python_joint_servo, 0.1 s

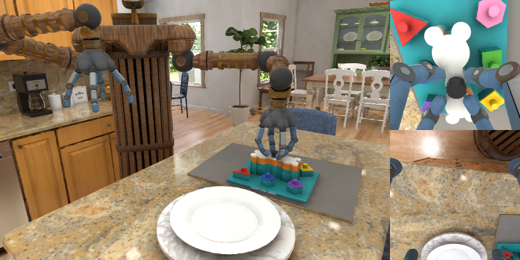R joints 48 105 -75 117 110 -95 -17, 570 -146 352, 0 0 -100, 0 100 0, 195, tips 0 -110 179, 109 0 179, 0 109 179, -109 0 179. L joints 66 90 -94 92 89 -86 17, 698 494 133, 0 0 -100, -99 16 0, 46, tips 0 33 179, 33 0 178, 0 -33 179, -32 0 178. Torso joints 399. Base. Camera 1589 2 543, -93 18 -31, 20 98 -3
right.servo_j([0.831, 1.836, -1.316, 2.046, 1.920, -1.663, -0.304])
right.gripper.move(0.195)
right.move_thumb(0.000, -0.110, 0.179)
right.move_index(0.109, 0.000, 0.179)
right.move_middle(0.000, 0.109, 0.179)
right.move_ring(-0.109, 0.000, 0.179)
left.servo_j([1.152, 1.563, -1.640, 1.605, 1.554, -1.499, 0.292])
left.gripper.move(0.046)
left.move_thumb(0.000, 0.033, 0.179)
left.move_index(0.033, 0.000, 0.178)
left.move_middle(0.000, -0.033, 0.179)
left.move_ring(-0.032, 0.000, 0.178)
torso.move(0.399)
base.move(0.000, 0.000, 0.000)

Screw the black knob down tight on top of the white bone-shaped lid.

left.servo_j([1.151, 1.564, -1.638, 1.602, 1.557, -1.501, 0.708])
left.move_middle(0.000, -0.033, 0.178)
